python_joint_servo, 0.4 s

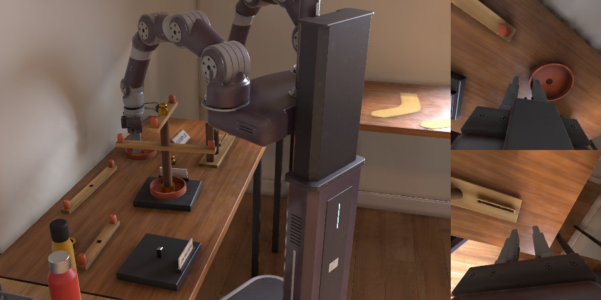R joints 6 36 50 72 -1 22 116, 449 -232 103, 0 0 -100, 85 -52 1, 30. L joints -3 66 20 65 -1 29 55, 528 166 58, 0 1 -100, 79 -62 -1, 30. Torso joints 777. Base. Camera -903 1137 856, 64 -63 -43, -70 -71 -1
right.servo_j([0.107, 0.624, 0.877, 1.256, -0.011, 0.377, 2.023])
right.gripper.move(0.030)
left.servo_j([-0.050, 1.149, 0.345, 1.142, -0.012, 0.507, 0.967])
left.gripper.move(0.030)
torso.move(0.777)
base.move(0.000, 0.000, 0.000)

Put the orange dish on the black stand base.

right.servo_j([0.108, 0.625, 0.877, 1.255, -0.009, 0.378, 2.021])
left.servo_j([-0.071, 1.191, 0.335, 1.103, 0.002, 0.505, 0.988])
